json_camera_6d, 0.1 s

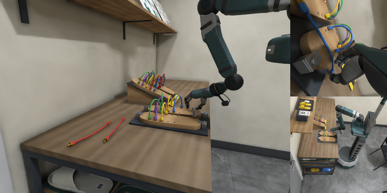R 253 54 915, -13 71 70, -93 -32 15, 32, tips 15 24 124, 24 71 126, 7 71 126. Base. Camera 307, 1 -97 -25
{"arm": {"position": [0.253, 0.054, 0.915], "rotation": [-0.330, 0.630, -0.703, -0.934, -0.325, 0.148], "gripper": 0.032, "thumb": [0.015, 0.024, 0.124], "index": [0.024, 0.071, 0.126], "middle": [0.007, 0.071, 0.126]}, "base": [0.000, 0.000, 0.000]}

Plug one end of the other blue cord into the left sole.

{"arm": {"position": [0.253, 0.065, 0.922], "rotation": [-0.331, 0.628, -0.704, -0.935, -0.318, 0.156], "gripper": 0.025, "thumb": [0.015, 0.026, 0.124], "index": [0.024, 0.065, 0.126], "middle": [0.007, 0.066, 0.125]}, "base": [0.000, 0.000, 0.000]}
